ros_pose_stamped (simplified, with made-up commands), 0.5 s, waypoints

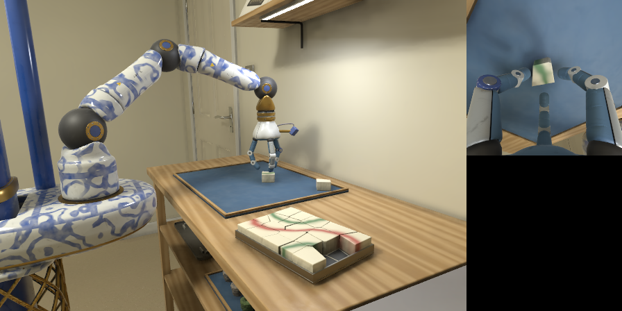R 599 9 61, -1 -1 -100, -96 -29 1, 48, tips 0 -32 146, 28 16 147, -27 16 147. Base. Camera 64 -911 310, 40 89 -19, 91 -42 -4
pose: {position: {x: 0.5994, y: 0.0089, z: 0.0605}, orientation: {x: 0.802, y: -0.597, z: 0.000, w: 0.005}}
gripper: {position: 0.0483}
thumb: {thumb_x: 0.0000, thumb_y: -0.0325, thumb_z: 0.1464}
index: {index_x: 0.0280, index_y: 0.0161, index_z: 0.1467}
middle: {middle_x: -0.0275, middle_y: 0.0159, middle_z: 0.1468}
base: {forward: 0.0000, left: 0.0000, turn_left: 0.000}

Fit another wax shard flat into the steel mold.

pose: {position: {x: 0.6021, y: 0.0099, z: 0.0390}, orientation: {x: 0.802, y: -0.597, z: 0.000, w: 0.002}}
gripper: {position: 0.0479}
index: {index_x: 0.0283, index_y: 0.0158, index_z: 0.1466}
middle: {middle_x: -0.0275, middle_y: 0.0160, middle_z: 0.1467}
base: {forward: 0.0000, left: 0.0002, turn_left: 0.000}
